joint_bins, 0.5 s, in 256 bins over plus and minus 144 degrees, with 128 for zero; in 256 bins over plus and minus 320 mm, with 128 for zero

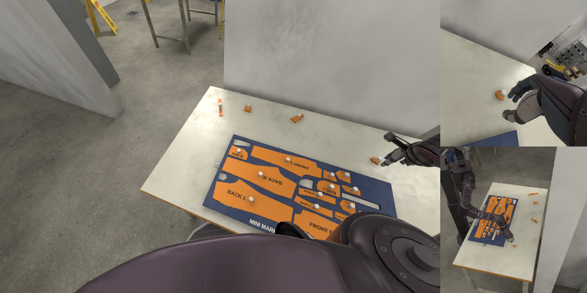R joints 71 108 -99 101 49 -49 83, 276 -611 865, 0 1 -100, 40 -92 -1, 23, tips 12 22 105, 20 57 106, 6 57 105, -8 34 56, -18 33 50. Torso joints 636. Base. Camera 117 -13 1343, 53 -7 -85, -14 -99 0

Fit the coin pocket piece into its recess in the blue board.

127 122 127 118 131 132 126 73 128 128 128 128 128 128 128 128 128 128 128 128 128 128 128 128 128 128 128
